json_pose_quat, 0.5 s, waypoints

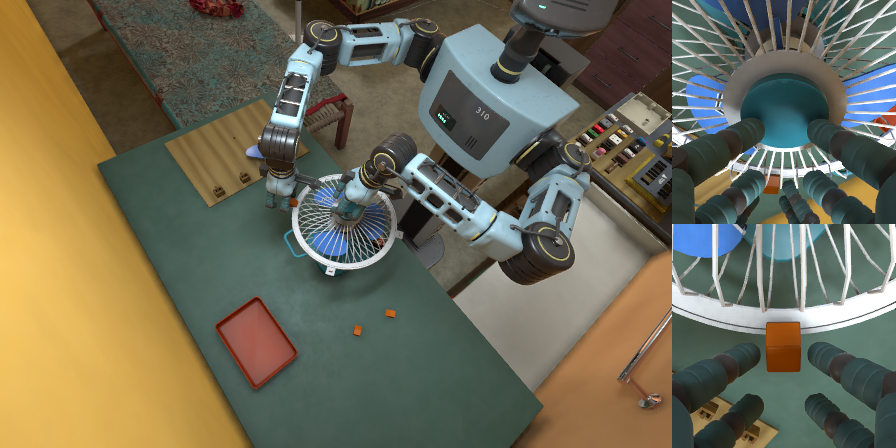R 569 -128 225, 0 0 -100, 78 63 0, 27, tips 19 -21 131, 19 22 131, -19 21 131, -19 -21 131. L 475 -10 286, 22 -22 -95, 71 71 0, 24, tips 18 21 131, 19 -19 130, -19 -20 131, -19 20 131. Base. Camera 781 246 971, -34 -29 -89, -80 59 11
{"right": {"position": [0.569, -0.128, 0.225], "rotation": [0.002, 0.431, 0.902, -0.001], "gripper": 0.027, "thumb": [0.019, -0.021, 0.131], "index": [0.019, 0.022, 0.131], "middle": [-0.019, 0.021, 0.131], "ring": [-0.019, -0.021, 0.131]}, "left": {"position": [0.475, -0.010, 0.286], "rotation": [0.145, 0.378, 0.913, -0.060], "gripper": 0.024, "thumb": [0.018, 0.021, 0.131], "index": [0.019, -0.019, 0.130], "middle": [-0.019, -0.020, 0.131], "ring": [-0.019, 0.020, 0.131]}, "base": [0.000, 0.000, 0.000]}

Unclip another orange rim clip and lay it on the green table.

{"right": {"position": [0.570, -0.128, 0.225], "rotation": [0.002, 0.430, 0.903, -0.001], "gripper": 0.012, "thumb": [0.019, -0.015, 0.131], "index": [0.019, 0.016, 0.131], "middle": [-0.019, 0.012, 0.131], "ring": [-0.019, -0.012, 0.131]}, "left": {"position": [0.475, -0.010, 0.279], "rotation": [0.142, 0.379, 0.912, -0.062], "gripper": 0.005, "thumb": [0.019, 0.013, 0.129], "index": [0.019, -0.009, 0.128], "middle": [-0.019, -0.009, 0.128], "ring": [-0.019, 0.009, 0.128]}, "base": [0.000, 0.001, 0.000]}
